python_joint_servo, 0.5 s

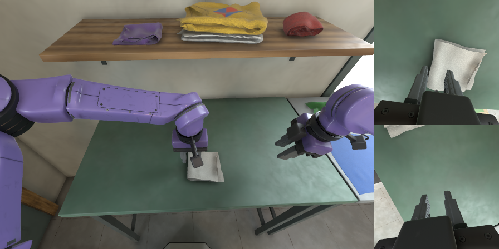R joints 150 87 48 133 -45 -103 -4, 396 -282 112, 20 18 -96, 97 -14 17, 30. L joints 118 19 70 108 89 84 -123, 404 -13 52, 1 -5 -100, 0 -100 5, 33. Torso joints 604. Base. Head 0 48. Camera 129 0 518, 67 0 -74, 0 -100 0
right.servo_j([2.619, 1.513, 0.830, 2.314, -0.781, -1.801, -0.078])
right.gripper.move(0.030)
left.servo_j([2.060, 0.329, 1.230, 1.883, 1.546, 1.463, -2.150])
left.gripper.move(0.033)
torso.move(0.604)
base.move(0.000, 0.000, 0.000)
head.move(0.000, 0.837)

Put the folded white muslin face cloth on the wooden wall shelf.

left.servo_j([2.021, 0.324, 1.201, 1.896, 1.514, 1.417, -2.114])
